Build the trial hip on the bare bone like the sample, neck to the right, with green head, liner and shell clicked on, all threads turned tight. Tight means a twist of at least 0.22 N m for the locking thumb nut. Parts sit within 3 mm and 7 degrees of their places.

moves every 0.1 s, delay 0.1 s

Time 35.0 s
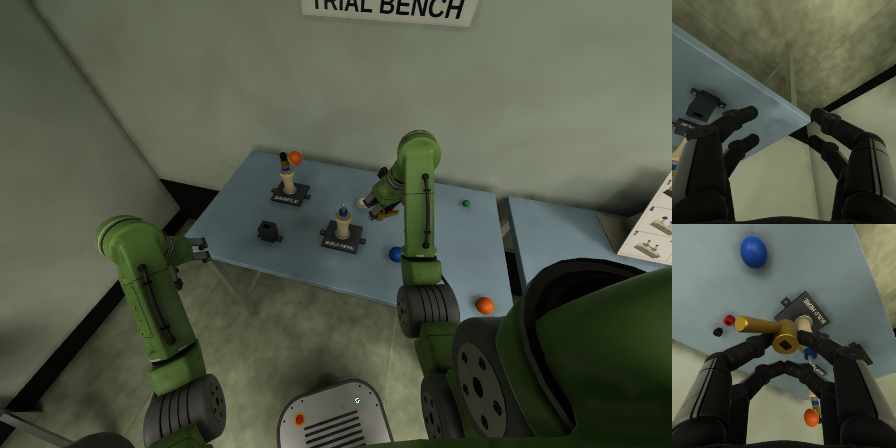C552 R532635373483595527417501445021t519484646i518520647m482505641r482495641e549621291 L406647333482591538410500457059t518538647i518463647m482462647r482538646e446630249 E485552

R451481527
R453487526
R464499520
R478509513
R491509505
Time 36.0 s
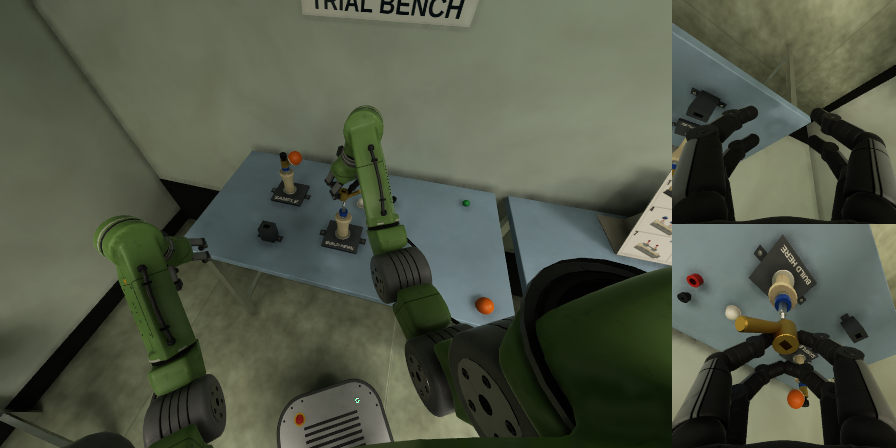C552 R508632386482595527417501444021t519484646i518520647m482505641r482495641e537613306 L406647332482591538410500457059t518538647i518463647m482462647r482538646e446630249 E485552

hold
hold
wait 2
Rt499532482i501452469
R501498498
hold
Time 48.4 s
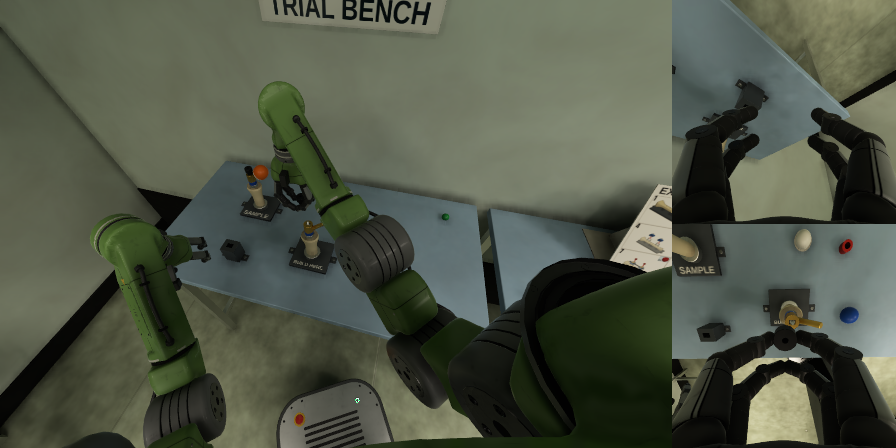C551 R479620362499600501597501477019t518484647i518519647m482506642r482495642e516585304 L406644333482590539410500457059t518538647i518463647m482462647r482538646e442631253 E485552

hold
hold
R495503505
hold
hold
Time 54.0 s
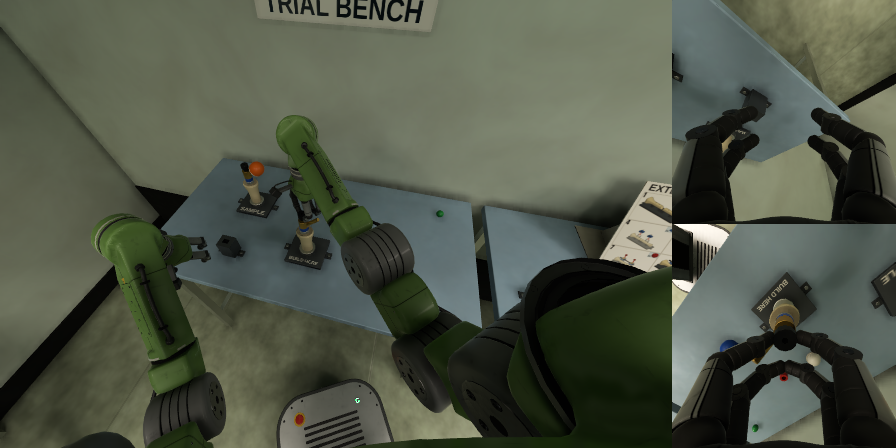C552 R484640368500600501449499586019t518484647i518519647m482506642r482495642e523593303 L406646332482591538410500457059t518538647i518463647m482462647r482538646e445631250 E485552

hold
R500500498500501500500
hold
hold
R501500499500498500500t500517493i499474488m500487493r500513493
R500500500500494500500t500506498i500491497m500495498r500505498
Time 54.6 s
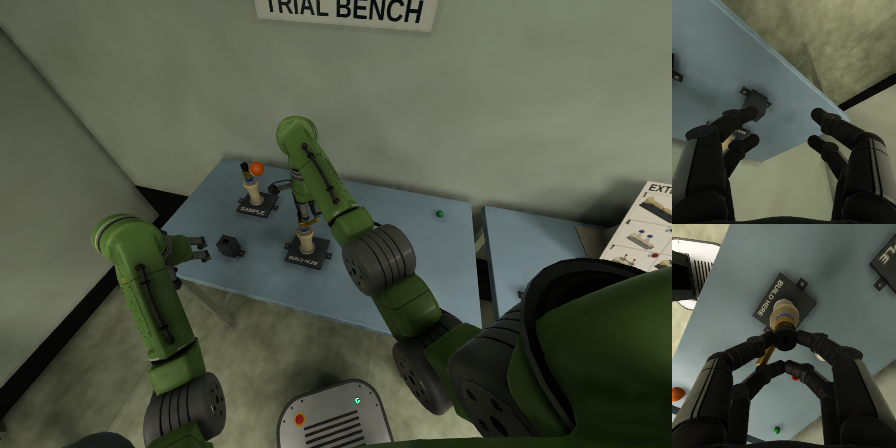C552 R484640368500600501460499592019t518484647i518519647m482506642r482495642e523592302 L406646332482591538410500457059t518538647i518463647m482462647r482538646e445630250 E485552

R499500501500486500500t500499500i500501500m500501500r500499500
R499500502500476500500t500499500i500501500m500501500r500499500
R497500504500460499500t500498500i500501500m500502500r500498500
R495500505500447499500t500498500i500501500m500502500r500498500
R492499504500440500500t500494500i500504500m500507501r500492501
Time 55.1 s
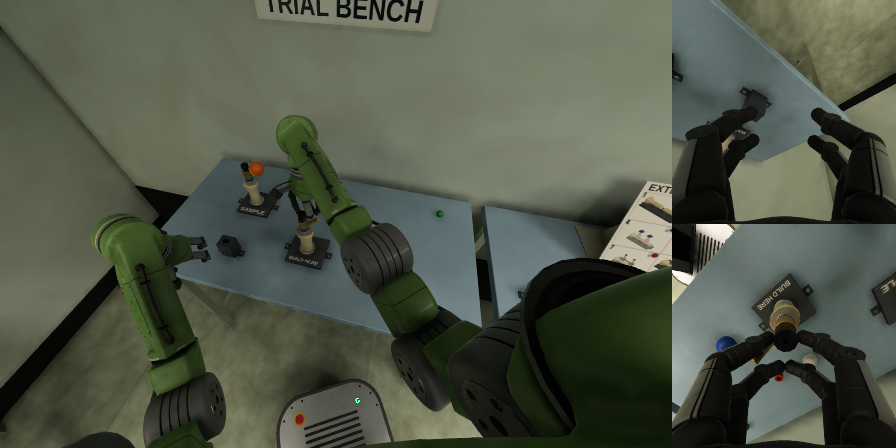C552 R483640369500600500431500572024t518482647i518522648m482508643r482493643e522593304 L406645332482591538410500457059t518538647i518463647m482462647r482538646e445631250 E485552

R492499502500439500500t500494499i500505499m500511502r500487502e493512508 Le500499501
R492498500501439500500t500496500i500503499m500512503r500487503e492513506 Le500498501
R492499497501439500500i500499499m500509502r500490502e494508503
R492498495500439500500m500506502e495502501 Le500499501
R493499494500440500500r500497501e496499499
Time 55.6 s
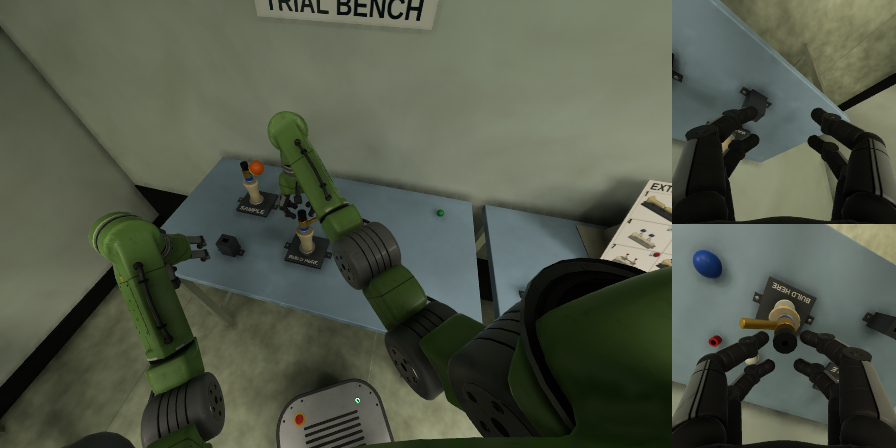C552 R479639370500600501404500472034t518476647i518526647m482520646r482480646e519597307 L406644332482591538410500457059t518538647i518463647m482462647r482538646e446629249 E485552

R494499493500439500500e497499497
R496500491500439500500m500501500e498501497
R497500490500439500500r500499500e499501495
R500499490500439500500e501499494 Le499502502
R502499490500439500500e502499493
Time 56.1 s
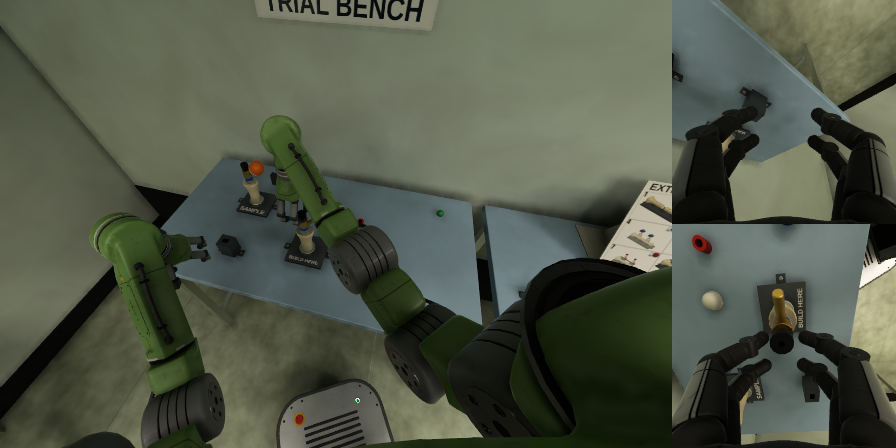C552 R476639367500600500481500402033t518476647i518524647m482523647r482476647e518598305 L406645332482591538410500457059t518538647i518463647m482462647r482538646e446629249 E485552

R504500490500439500500e503502494
R505499491501439500500e504502494
R507499492501441500500e504504495
R507499494500450500500
R506499496500463500500
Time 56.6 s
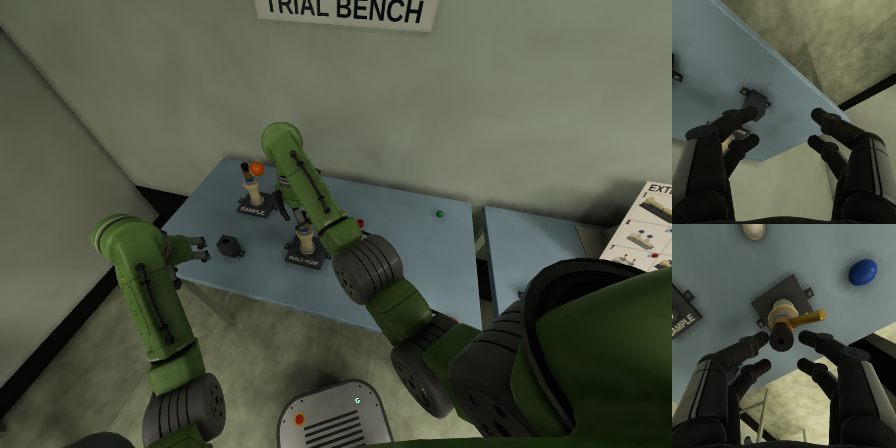C552 R477640362500600501578501438032t518476647i518524647m482524646r482476646e520599301 L406646332482591538410500457059t518538647i518463647m482462647r482538646e446630249 E485552

R504500498500480499500
hold
hold
hold
R500498500500505501500t500507500i500495500m500495500r500505500
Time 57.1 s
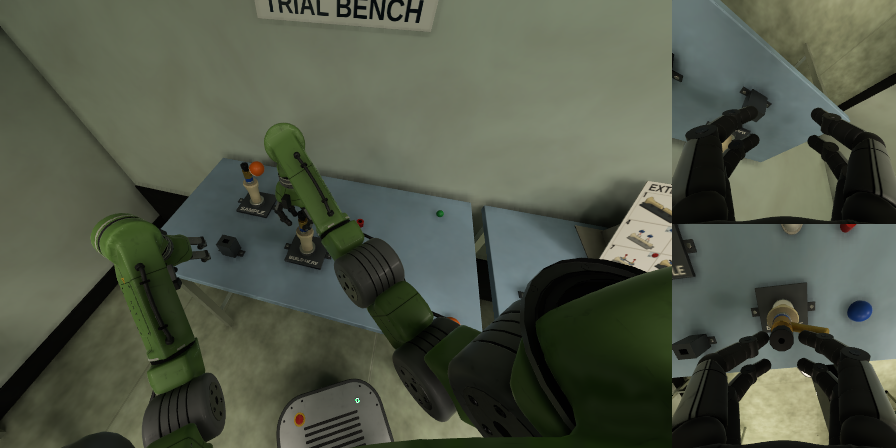C552 R479640362500600501595500468032t518476647i518524647m482524646r482476646e520601300 L406645332482591538410500457059t518538647i518463647m482462647r482538646e446630249 E485552

R498497501500512501500t500512500i500489500m500489500r500511500
R496498502500526500500t500506499i500494500m500494500r500506500
R496499503500539500500t500510495i500484494m500485494r500516494
R496499504500549500500t500527483i500460475m500465477r500535477
R496499506500555500500t500541470i500446454m500451457r500549457
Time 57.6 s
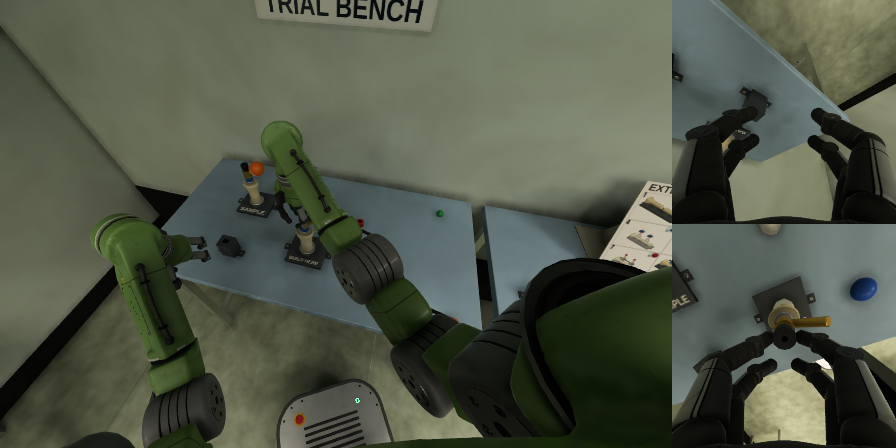C552 R477639363500600500578500438022t518482647i518519647m482514646r482485646e519598301 L406645332482591538410500457059t518538647i518463647m482462647r482538646e446630250 E485552

R497498507501557500500t500542468i500446452
R500497508501558501500t501543468i500445451m500459463r500541463
R502497508501558501500t501542469r500541464e499491507
R504497508500558500500t501542470e499496508
R506497507500558500500e499498507
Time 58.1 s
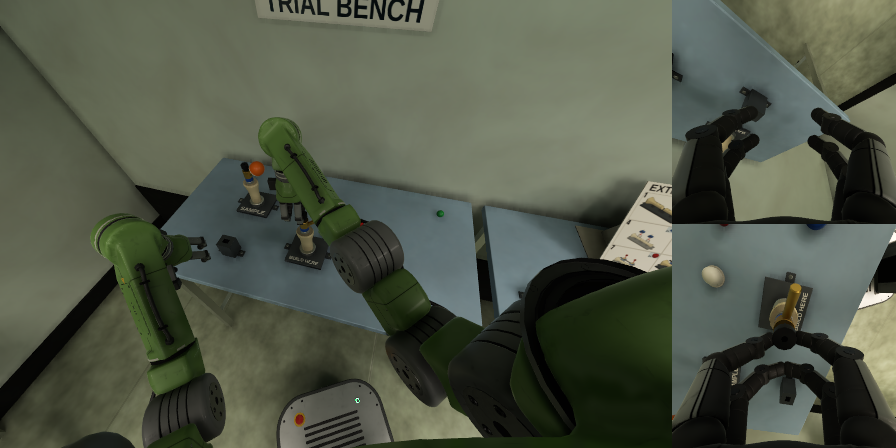C552 R475640367499600500489500401017t518485645i518518645m482504639r482496639e518591303 L406645332482591538410500457059t518538647i518463647m482462647r482538646e446630249 E485552

R507497506500558500500e501499506
R508498504500558500500e502498504
R509498502500558500500e502499503
R509498500500557500500e503501502
R509498498500558500500e504501500
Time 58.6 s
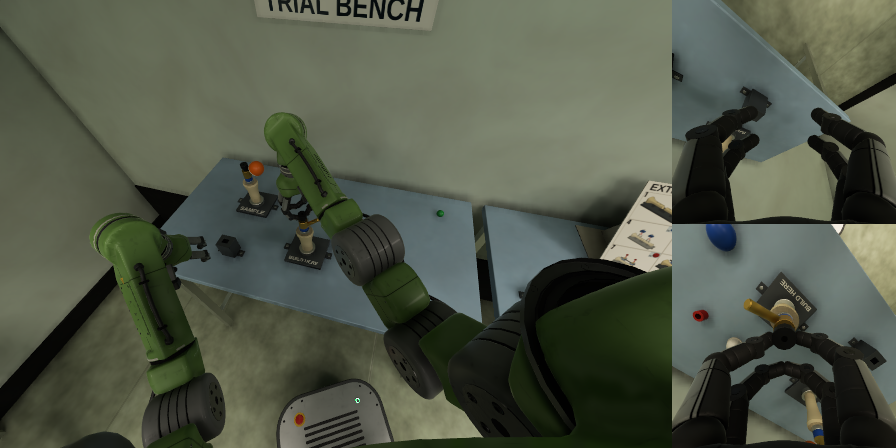C552 R478639370500600500409500459017t518484645i518518645m482504640r482496640e519591305 L406645332482591538410500457059t518538647i518463647m482462647r482538646e446630249 E485552

R509498497500558500500e504501499
R508498495500558500500e504500498
R507498493500558500500e504501497
R506498492500556500500e504502496
R504498492500547501500i500444450m500459463r500541463e503502496
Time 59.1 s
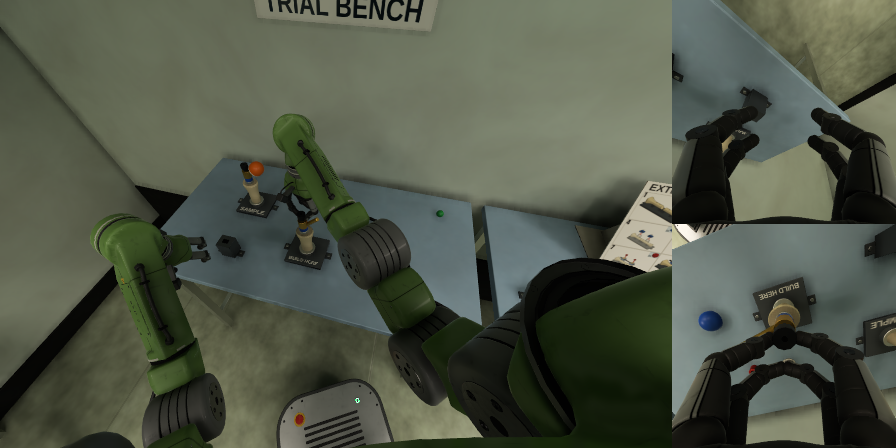C552 R483640370500600501419500558017t518485645i518518645m482504640r482496640e522592304 L406645332482591538410500457059t518538647i518463647m482462647r482538646e446630249 E485552

R503498493500536501500e502499497
R501498496500520500500 Le499502502
R500498498500507500500
hold
hold
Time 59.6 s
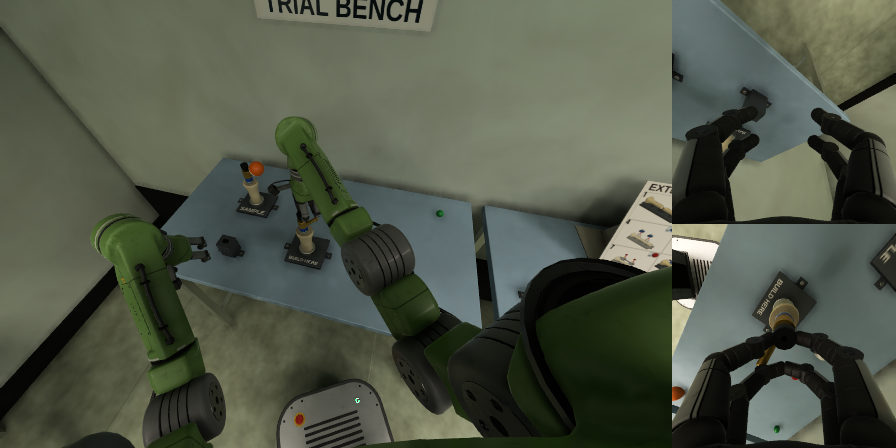C552 R484640368500600501460499592017t518485645i518518645m482504640r482496640e523592302 L406645332482591538410500457059t518538647i518463647m482462647r482538646e445630250 E485552

R499498499499498501500t500534480i500452466m500466474r500534474
R499498500499494501500t500513495i500481492m500486493r500513493
R498498501500486500500t500499500i500500501m500499500r500501500
R497498502500476500500t500499500i500501500m500501500r500499500
R496498503500460500500t500499499i500501500
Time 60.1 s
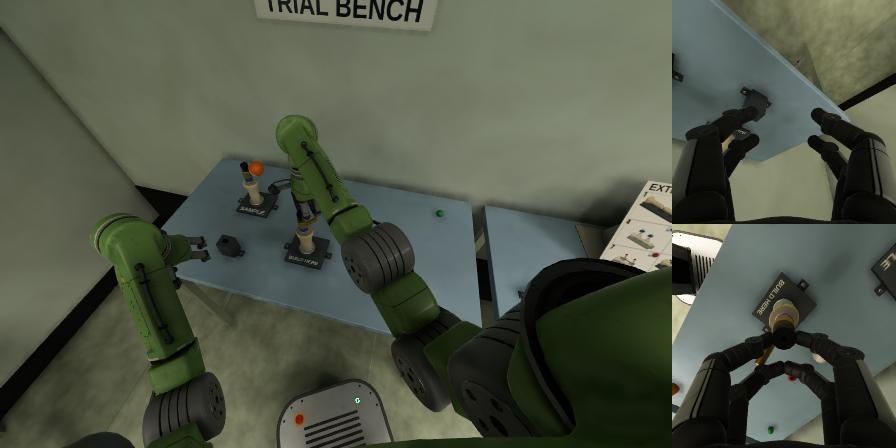C552 R484639368500600500452500588020t518483646i518518646m482505641r482494641e522592303 L406645332482591538410500457059t518538647i518463647m482462647r482538646e445630250 E485552

R495499504500447500500t500500499i500502499m500501499r500499499
R493499504500441500500t500498499i500502499m500502499r500498499
R492499502500439500500i500502500m500502500r500498500
R492499500501439500500i500501500r500499500
R492499498501439500500
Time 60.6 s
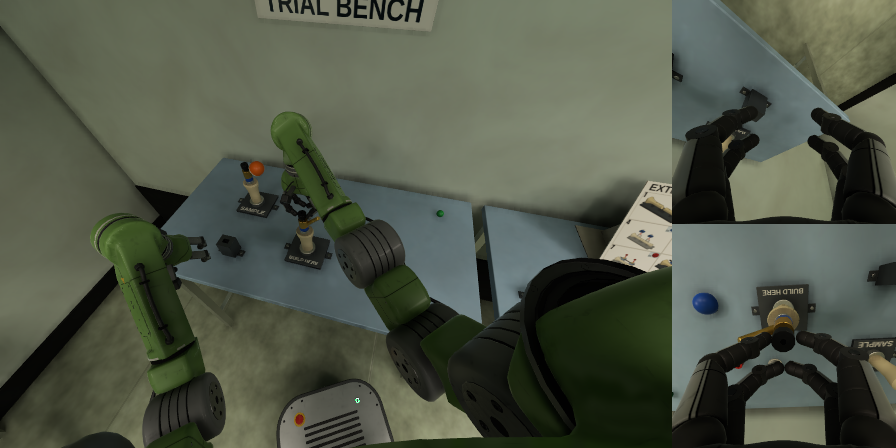C552 R480639371500600500401500516027t518479645i518522645m482508641r482492640e520595306 L406645332482591538410500457059t518538647i518463647m482462647r482538646e446630250 E485552

R492500495500439500500m500505502r500495502
R492499494500438500500t500499501i500501501m500510504r500490504e495503501
R494499493500439500500t500498501m500511504r500489504e497500498
R496499491500439500500r500492503e498499496
R498500490500439500500t500499501i500501500m500505502r500494502e500499494 Le500500501
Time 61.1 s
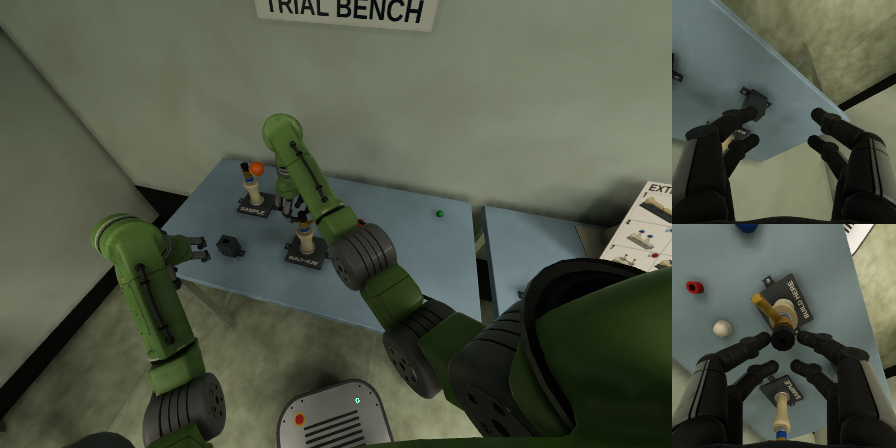C552 R476639369500600500441500419029t518478645i518523646m482517644r482484644e517598307 L406646332482591538410500457059t518538647i518463647m482462647r482538646e446630249 E485552

R500499489501439500500t500499501m500504501
R502499489501439500500m500503501r500497501
R504499490500439500500r500498501
R505499492500439499500m500502501r500498501
R507500493500441499500
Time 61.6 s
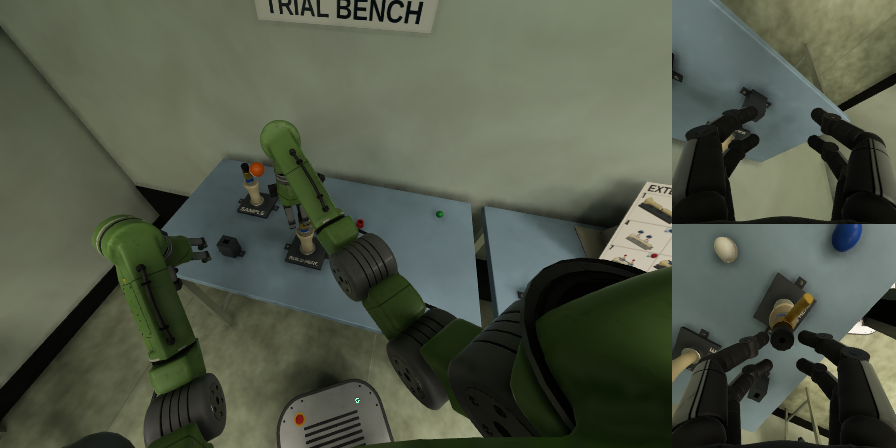C552 R476640364499600501545501411032t518476647i518524646m482523646r482478646e518602303 L406646332482591538410500457059t518538647i518463647m482462647r482538646e446631250 E485552

R507499494500451500500
R506499496500464500500
R504500498500480500500
hold
hold
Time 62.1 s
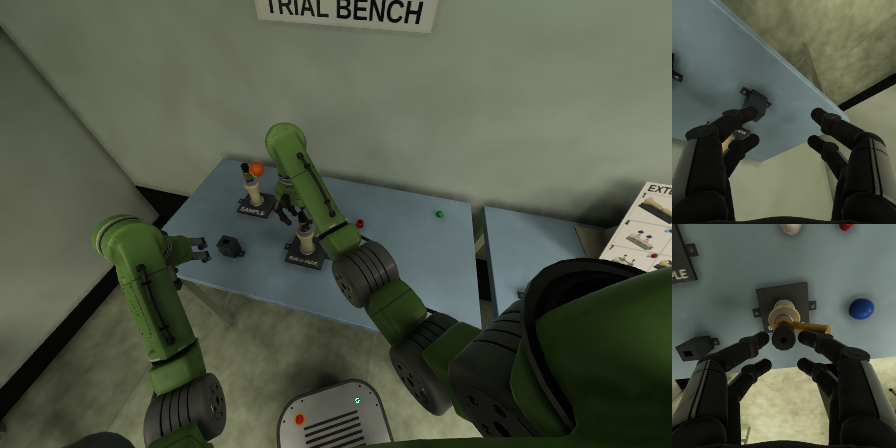C552 R478640362500600501594501467032t518476647i518524646m482524647r482477647e519606302 L406646332482591538410500457059t518538647i518463647m482462647r482538646e446631250 E485552

hold
R500499499500505500500t500505500i500495500m500494500r500506500
R499498499500512500500t500511500i500489500m500488500r500511500e500491499 Le500501501
R498499500500526500500t500508500i500492500m500492500r500508500
R496499502500539500500t500511496i500483494m500483493r500517493
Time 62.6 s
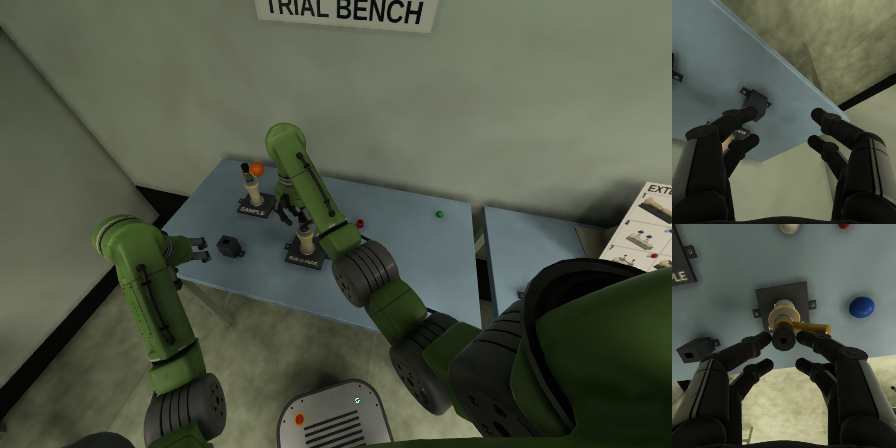C552 R478640362500600500592500461024t518481647i518520647m482519647r482481647e519605302 L406646332482591538410500457059t518538647i518463647m482462647r482538646e446631250 E485552

R495500504500549500500t500528484i500460475m500464476r500537476
R496500506500555500500t500541469i500446452m500452455r500549455
R497499507500557501500t500543467i500445449m500458459r500542459
R499498507501558501500t501544467i500444449m500457460r500543459
R501498507501558500500t501543468i500443449m500457461r500543460
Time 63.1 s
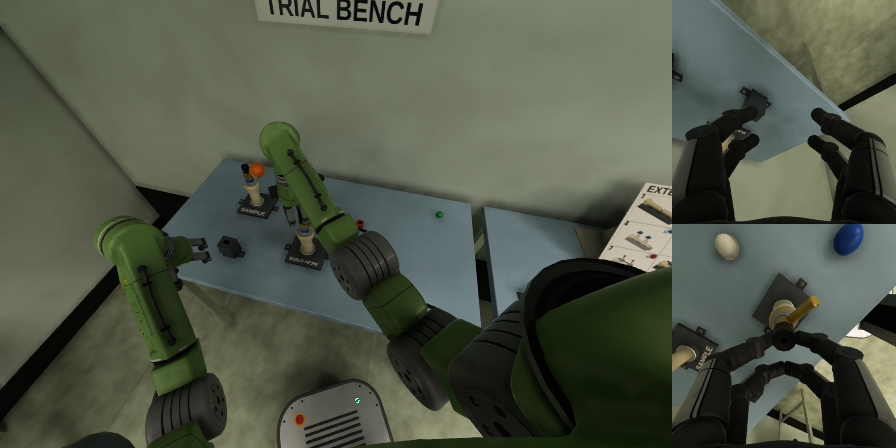C552 R475641365500600500530500404018t518484645i518518646m482504640r482496640e518598303 L406647332482591538410500457059t518538647i518463647m482462647r482538646e446632249 E485552

R503498507500558500500
R505498506500557500500
R506498506500558500500e502494504
R507498505501558500500e502500504
R508498503501557501500e503500503
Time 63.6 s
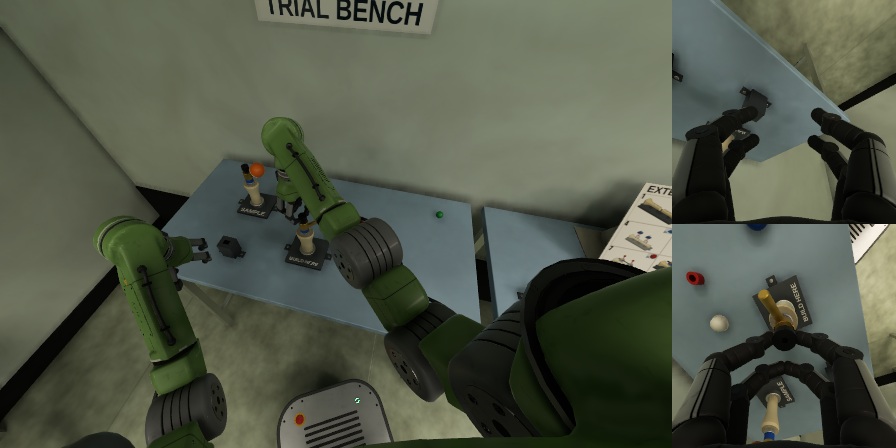C552 R477641369500600500432500426018t519484645i518518646m482504641r482496641e518592305 L406647332482591538410500457059t518538647i518463647m482462647r482538646e446632249 E485552

R509498501500558501500e504500502
R510498499500558500500e504500501
R510498498500558500500e504501500
R509498496500558500500e504501498
R508499494500558500500e504500497 Le500501501
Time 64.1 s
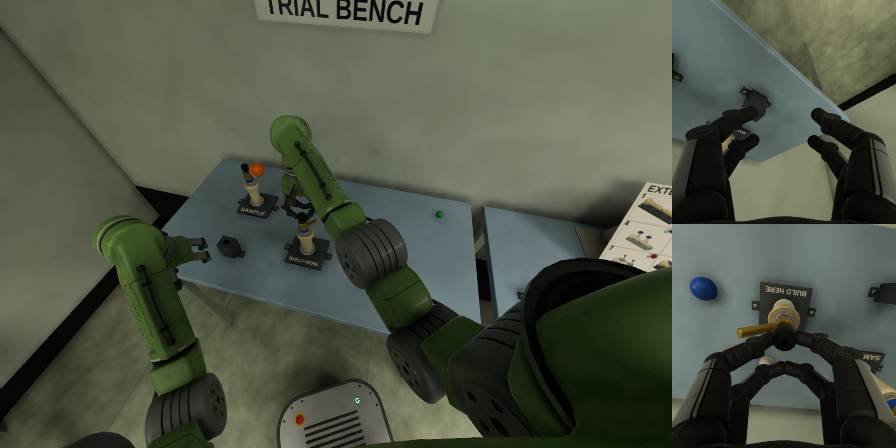C552 R481641370500600501402500521018t519484645i518518646m482504641r482496641e521593305 L406647332482591538410500457059t518538647i518463647m482462647r482538646e446632249 E485552

R507499493499556500500e504501497
R506499493499547501500
R504499494500536500500
R502499496500520500500e501499499
R501498498e499503502 Le500499501
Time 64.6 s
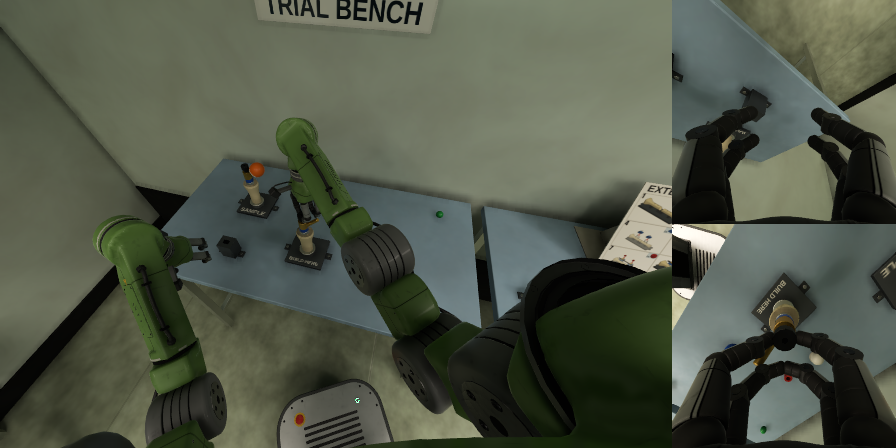C552 R484641368500600501454499589018t519484645i518518646m482504641r482496641e523593302 L406646332482591538410500457059t518538647i518463647m482462647r482538646e445632250 E485552

Re499502503
hold
R500499499500500500500
hold
R501499499500499500500t500524488i500463480m500474483r500526483
R500499499500497500500t500501500i500499500m500499500r500501500
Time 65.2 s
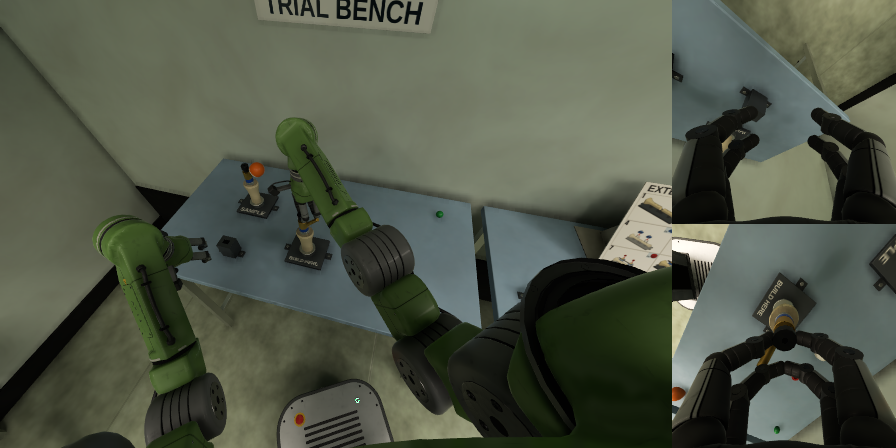C552 R484640368500600501460499592018t519484645i518518646m482504641r482496641e523593302 L406646332482591538410500457059t518538647i518463647m482462647r482538646e445631250 E485552

R500499500500491500500t500499500i500501500m500501500r500499500
R499498501500482500500t500499500i500501500
R498499503500469500500t500499499i500501499m500501499r500500499
R496499504500453500500t500498500i500501500m500501500r500499500
R494500504500443500500t500495500i500504500m500510502r500490502
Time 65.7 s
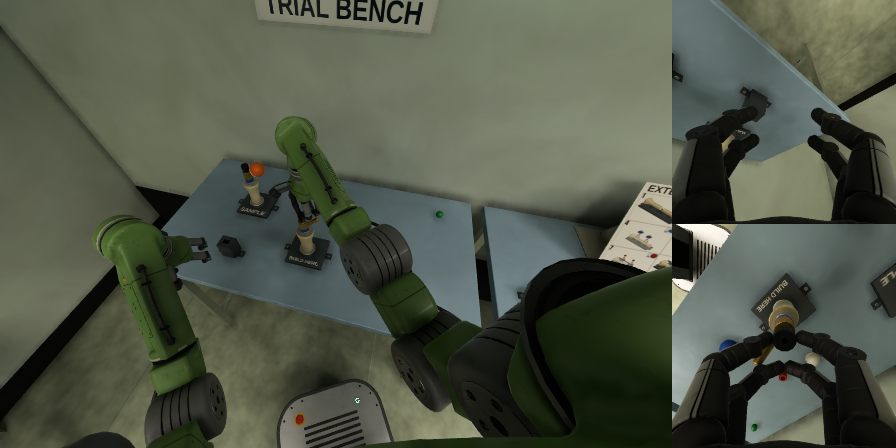C552 R483640369500600501437499578024t519481646i518521646m482507642r482493642e522594304 L406646332482591538410500457059t518538647i518463647m482462647r482538646e446631250 E485552

R493499503500440500500t500493501m500513504r500487504
R492499501500439500500t500495501i500502500m500513504r500487504
R492499499500439500500t500499500m500509503r500491503e492511506 Le500499501
R491499497501439500500t500501500e493507503
R492500495501439500500m500503501r500497501e495502499
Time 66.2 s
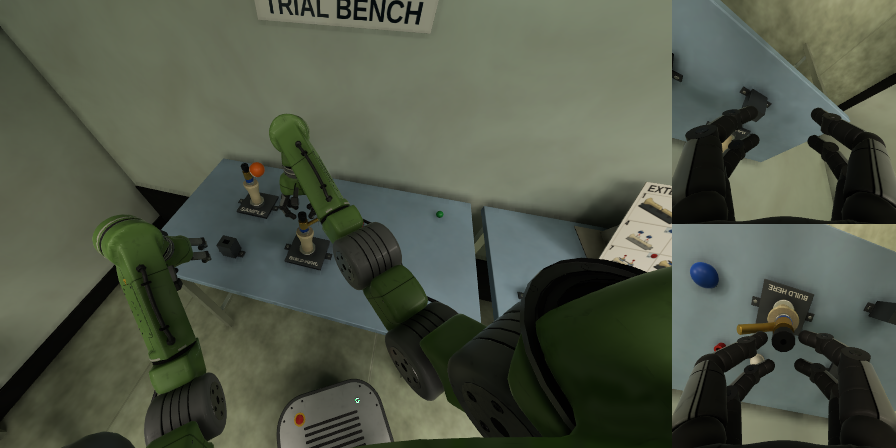C552 R479640370499600500401500483034t519475646i518524646m482521646r482480646e519598307 L406646332482591538410500457059t518538647i518463647m482462647r482538646e446631250 E485552

R494499493500439500500e496499497
R496500491500439499500e497502497
R497499491501439500500r500499500e498501497
R498499490500439500500e500501495
R500499490500439500500e501498494 Le500500501
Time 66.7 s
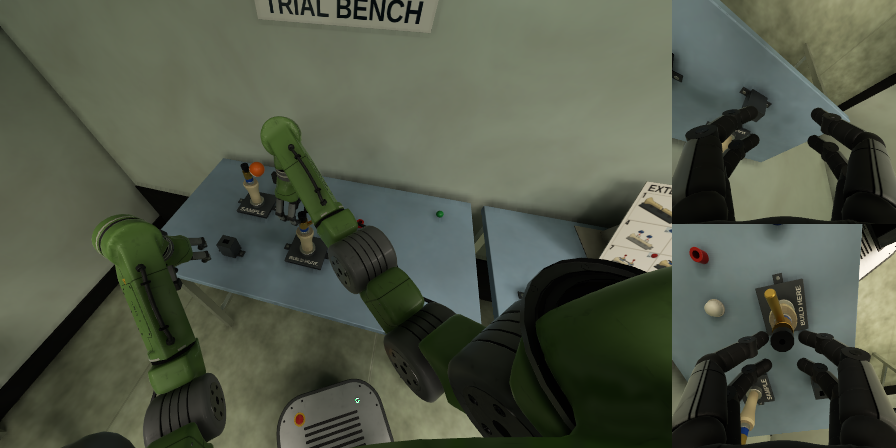C552 R476640367500600501470500405033t519476646i518524646m482524647r482477647e517599305 L406646332482591538410500457059t518538647i518463647m482462647r482538646e446631249 E485552

R503499490500439500500e503500494
R505499490500439500500e504499493 Le499501501
R507499491500440500500e504503495
R507499493501446500500e503506497
R506500496501456500500
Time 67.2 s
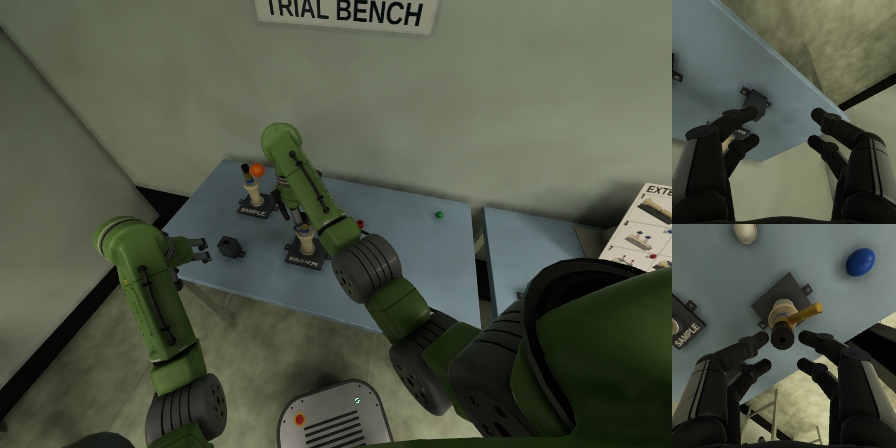C552 R477641363500600500571500430033t519476646i518524646m482524647r482476647e519600302 L406647332482591538410500457059t518538647i518463647m482462647r482538646e446632250 E485552

R505500497500472499500
R503499498500487499500
R501499499500497500500
hold
hold
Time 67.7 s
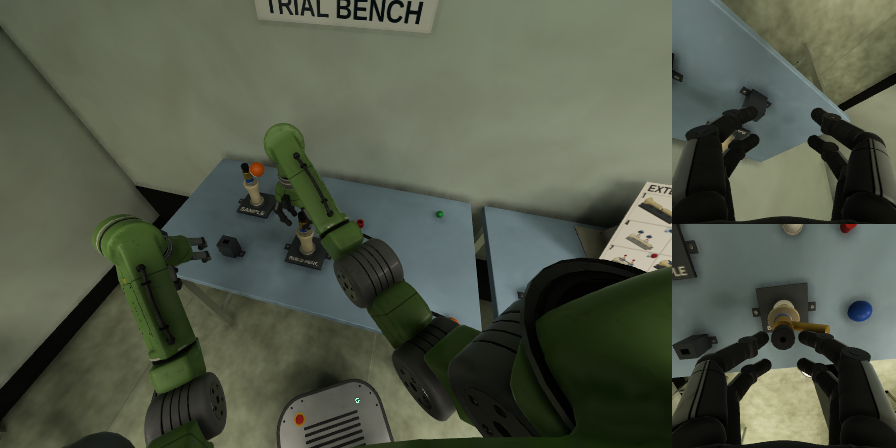C552 R478640362500600501595500468033t519476646i518524646m482524647r482476647e520602301 L406646332482591538410500457059t518538647i518463647m482462647r482538646e446631250 E485552

R501499500500505500500t500505500i500495500m500494500r500506500
R500499500500512500500t500511500i500489500m500489500r500511500
R498499501500526500500t500511500i500489500m500489500r500511500
R496500502500539500500t500510496i500485494m500485494r500515494
R495500504500549501500t500526485i500462476m500465477r500535477
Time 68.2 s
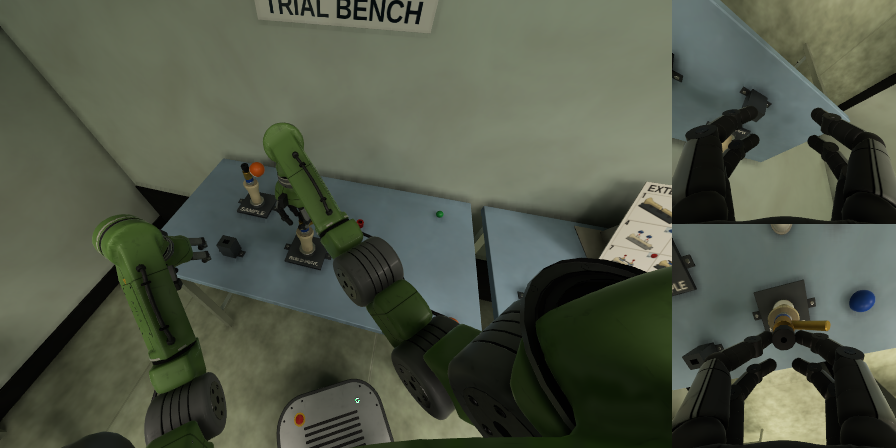C552 R478640362500600500587500450022t518482647i518520647m482515647r482484647e519600301 L406646332482591538410500457059t518538647i518463647m482462647r482538646e445631250 E485552

R496500506500555501500t500540471i500446454m500453457r500547457
R498499507500557500500t500542468i500446451m500458459r500542459
R499498508500558500500t500544468i500444450m500457460r500543460
R501498507501557500500r500542461e499490506
R503498507501557501500t501542469e499496506
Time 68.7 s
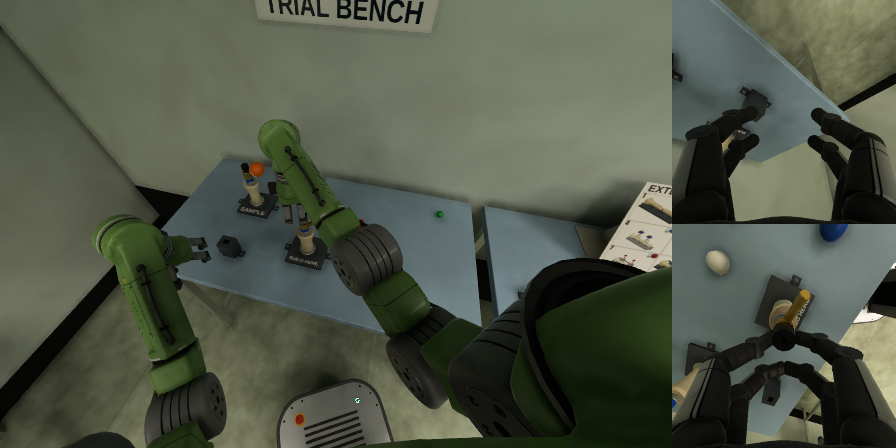C552 R475640366500600500509500400018t518484645i518518645m482504640r482496640e518593303 L406646332482591538410500457059t518538647i518463647m482462647r482538646e446631250 E485552

R505498507500558501500e500499507
R506498506500558500500e501498506
R507498505500558500500e501498504
R508498503500558500500e503499503
R510498501500558500500e503501502
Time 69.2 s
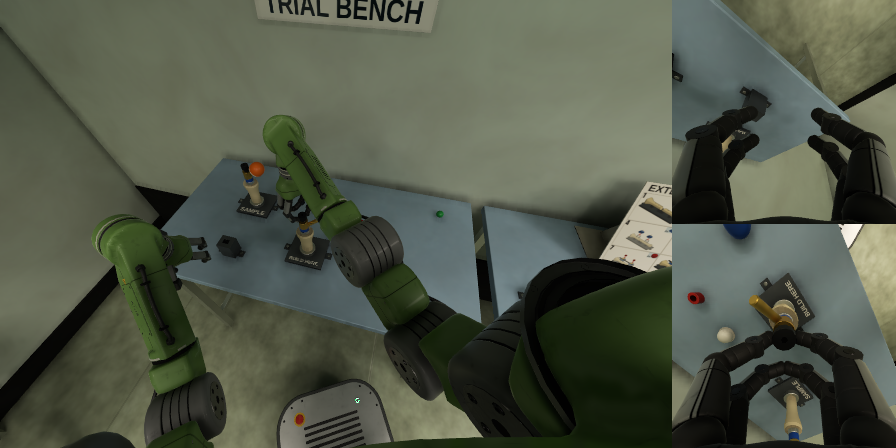C552 R477640370500600500419500442018t519484645i518518645m482504640r482496640e519591305 L406646332482591538410500457059t518538647i518463647m482462647r482538646e446631250 E485552

R510498499500558500500e504502500
R510499498500558500500e504501499
R509498496500557500500e504500498
R508499494500558500500e504501497
R507499493500556500500e504501496
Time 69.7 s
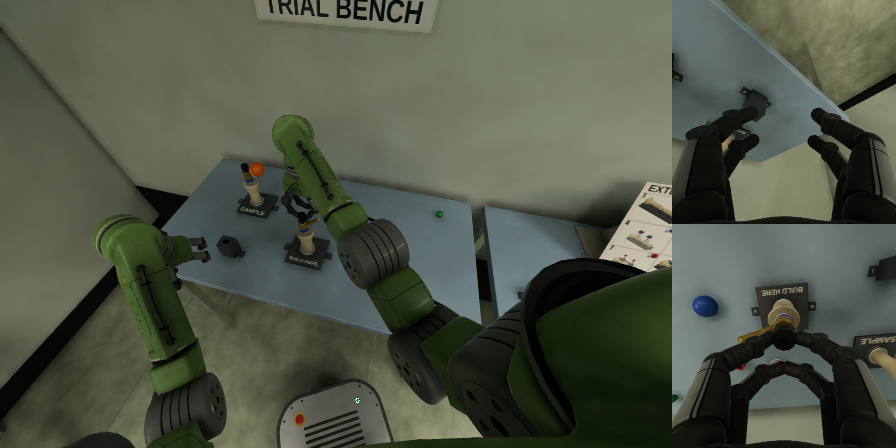C552 R482640370500600501408499540018t519484645i518518645m482504640r482496640e521593304 L406646332482591538410500457059t518538647i518463647m482462647r482538646e446631249 E485552

R506499493499548500500e503502497
R504499494499536500500
R502498496500520500500
R501498498500507500500
hold
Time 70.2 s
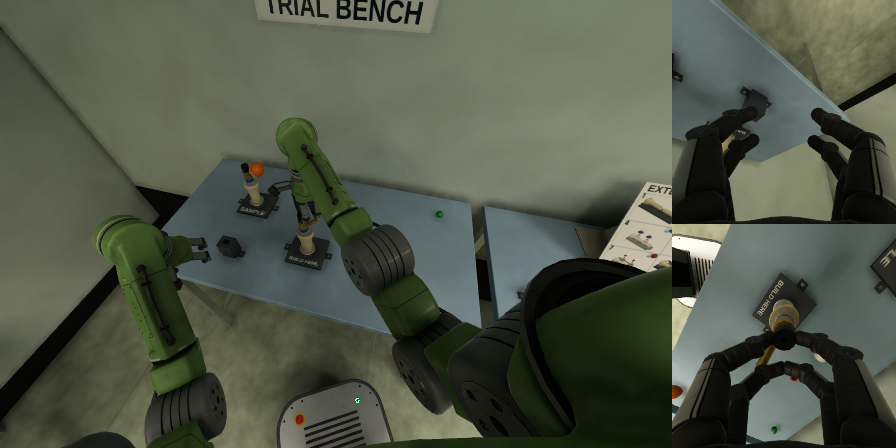C552 R484641368500600501459499591018t519484645i518518645m482504640r482496640e523593302 L406646332482591538410500457059t518538647i518463647m482462647r482538646e446631250 E485552

hold
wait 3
R500497498t499542470i501444449
hold
hold
hold
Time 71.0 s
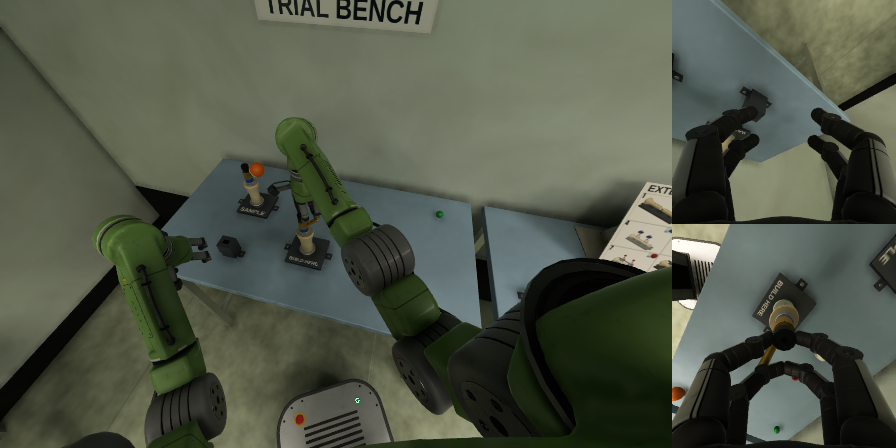C552 R484640368500600501460499591018t519484645i518518645m482504640r482496640e523593302 L406646332482591538410500457059t518538647i518463647m482462647r482538646e446631250 E485552

R501499499500498500500t500534480i501452466m500465473r500535473
R501499499500495500500t500513495i500480492m500486493r500514493
R500499500500487500500t500499500i500500501m500499500r500501500
R499499502500476500500t500499500i500501500m500501500r500499500
R497499504500460500500t500498499i500501499m500501499r500499499
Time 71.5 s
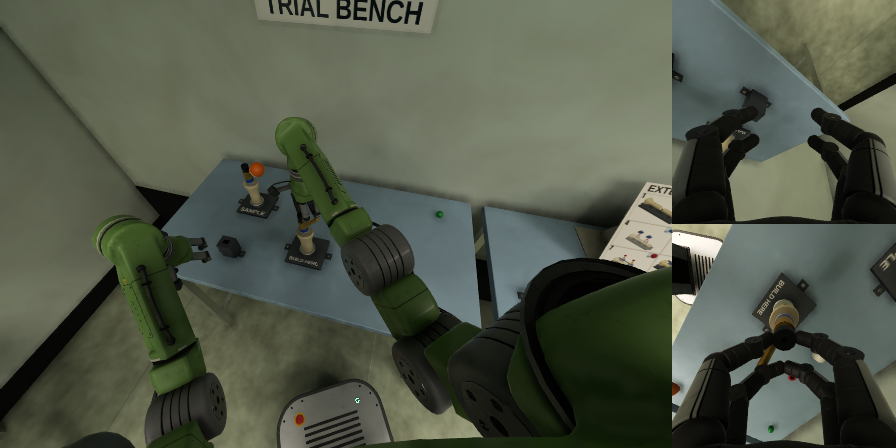C552 R484640368500600501452499588021t518483646i518519646m482505642r482494642e523593302 L406646332482591538410500457059t518538647i518463647m482462647r482538646e446631250 E485552

R495499504500447500500t500499499i500501499m500501499r500499499
R493499503500441500500t500497500i500502500m500502500r500498500e492510510 Le500499501
R492499502500439500500t500497500i500502500m500502500r500498500e492511509 Le500498501
R492499500500439500500t500498500m500503500r500497500
R492499498500439500500t500499501m500510503r500491503
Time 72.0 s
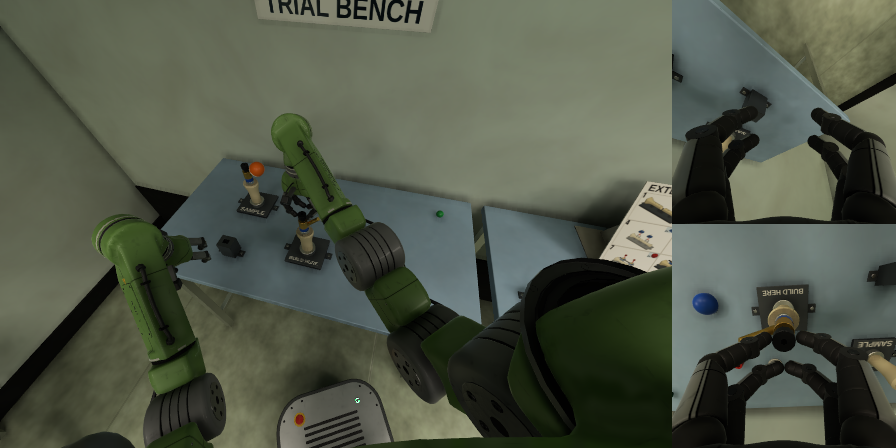C552 R480639370500600500401499516027t518479645i518522646m482508641r482491641e520596306 L406646332482591538410500457059t518538647i518463647m482462647r482538646e446630250 E485552

R492499496500439500500t500499501m500512504r500489504e494502501
R493499494501439500500m500511504r500489504e495499498
R494499492501439500500t500499501i500501501m500507503r500492503e497500497
R496500491500439500500m500504502e498501496
R498499491500439499500m500503501r500497501e499501496
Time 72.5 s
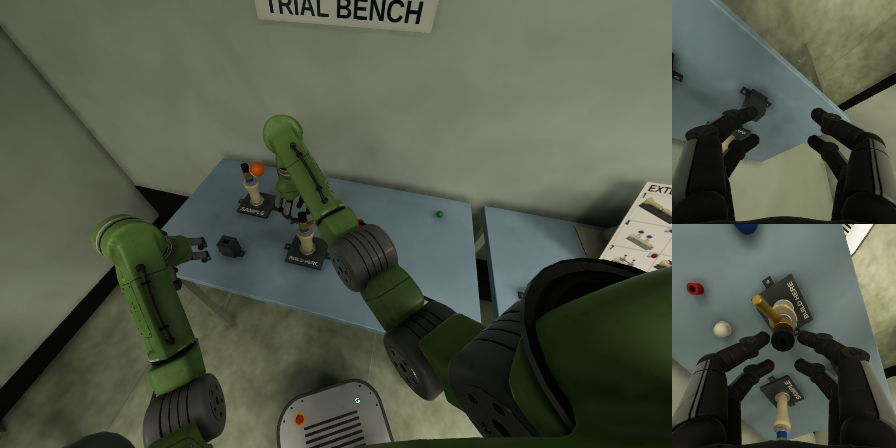C552 R476640369499600500441500420030t518477646i518523646m482521646r482479646e517598306 L406646332482591538410500457059t518538647i518463647m482462647r482538646e446630249 E485552

R500500490500439499500e501500495
R501500489500439500500e502500493 Le500500500
R503499490500439500500e504499493 Le500501501
R506499491500439500500e505500493 Le499502502
R507499492500441500500e504505496
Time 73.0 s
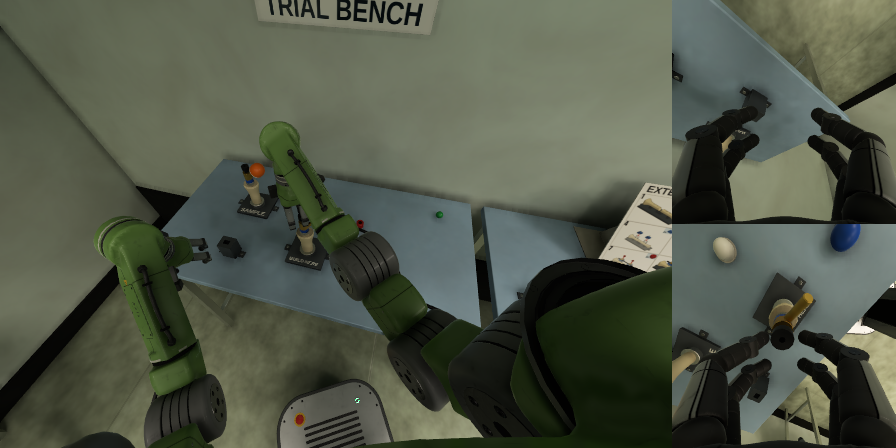C552 R476641364500600500545500411032t518476647i518524647m482524647r482476646e518599302 L406647332482591538410500457059t518538647i518463647m482462647r482538646e446631249 E485552

R507500494500451500500e503507497
R506499497500463500500e502506498
R504499498500480500500e501502500
R502499499500493500500e500501500
hold
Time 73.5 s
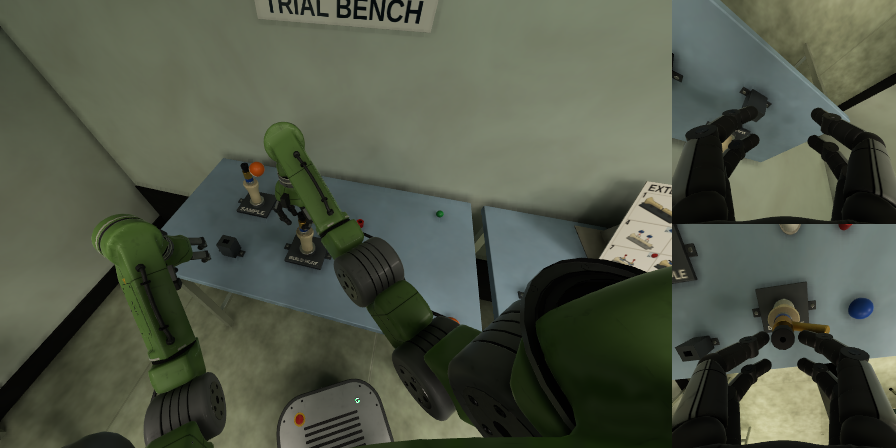C552 R478639362500600500594500467032t518476647i518524647m482524647r482476646e520601301 L406646332482591538410500457059t518538647i518463647m482462647r482538646e446631250 E485552

hold
hold
hold
R501500499
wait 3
R501500500500505500500t500506500i500494500m500494500r500505500
R500500501500512500500t500512500i500488500m500488500r500511500
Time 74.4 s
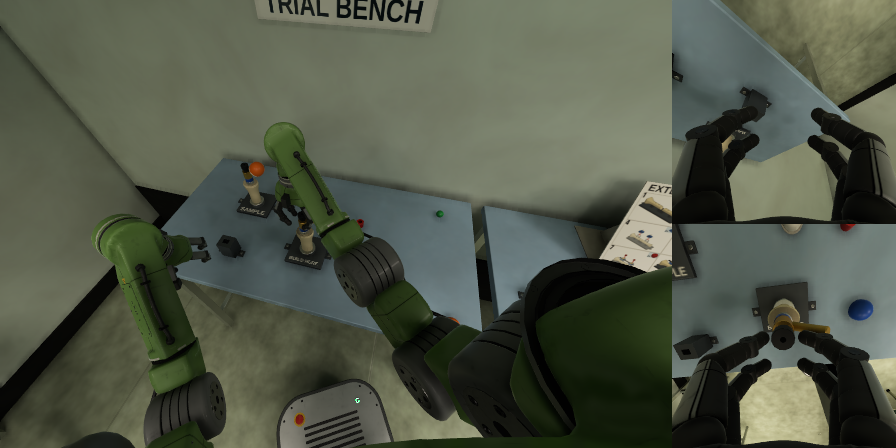C552 R478640362500600500594500467032t518476647i518524647m482524647r482476646e520601301 L406646332482591538410500457059t518538647i518463647m482462647r482538646e446631250 E485552

R498500501500525500500t500506498i500491497m500491497r500509498
R496499502500538500500t500519491i500472486m500472486r500528487
R496500504500549500500t500534477i500452464m500457467r500543467
R496499506501555500500t500543468i500445450m500454457r500547456
R497498507501557500500i500446451m500460463r500541462
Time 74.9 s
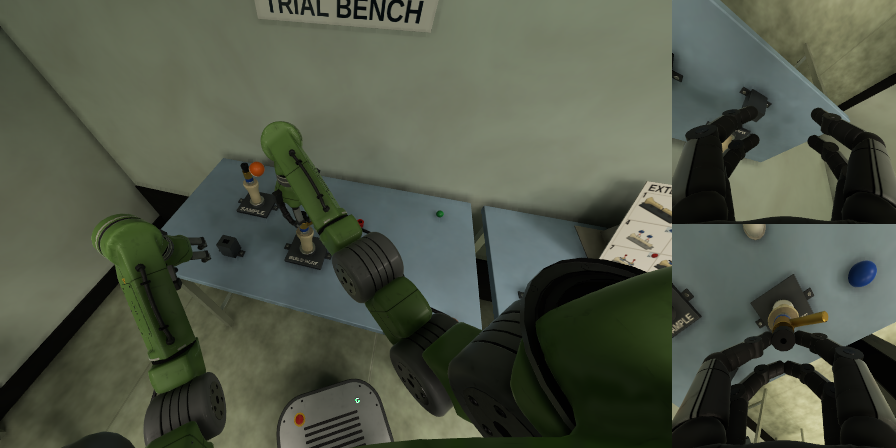C552 R477640363500600500565500424019t518483646i518517646m482505640r482495641e519597301 L406646332482591538410500457059t518538647i518463647m482462647r482538646e446631250 E485552

R499497507500557501500t501543468i500444450m500459463r500542462
R501497507500557501500t501542469e499490507
R503498507501558500500e499495507
R505498507501558500500e499498507
R506498506500558500500e501498506
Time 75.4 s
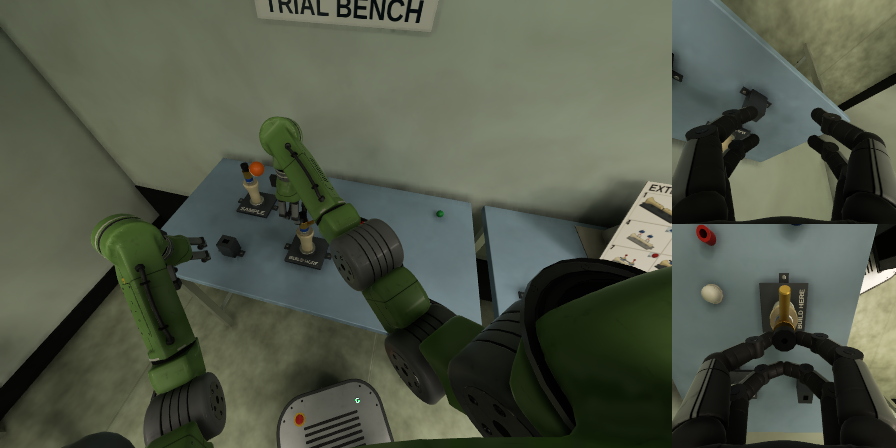C552 R476640367500600500468500405018t519484645i518518645m482504639r482495640e518591304 L406646332482591538410500457059t518538647i518463647m482462647r482538646e446631250 E485552

R507498505500557500500e501500505
R508498503500557500500e502500504
R509498502500558500500e504499502
R510498500500558500500e504500500
R510499497500558500500e505500499
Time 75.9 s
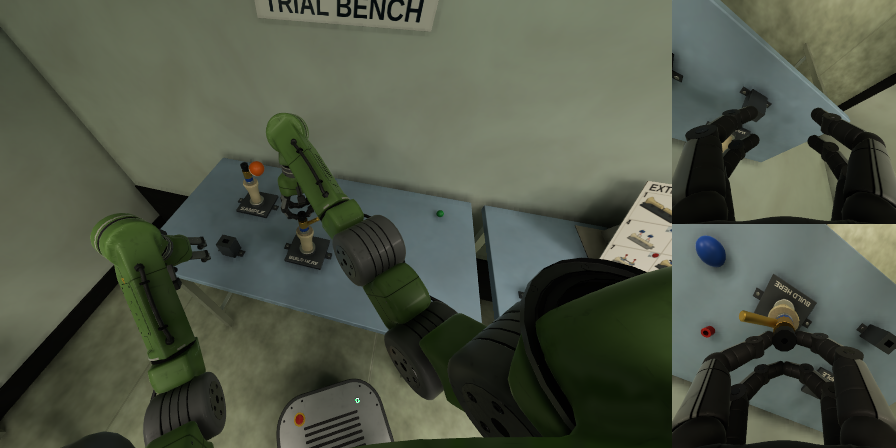C552 R479640371500600500402500479018t519484645i518518645m482504639r482495640e520591305 L406645332482591538410500457059t518538647i518463647m482462647r482538646e446631250 E485552

R510499496500558500500e505501497
R509499494500557500500e504502497
R508499493500556500500e504501496
R506499493500548500500e503501497
R504499494500536500500e502502498
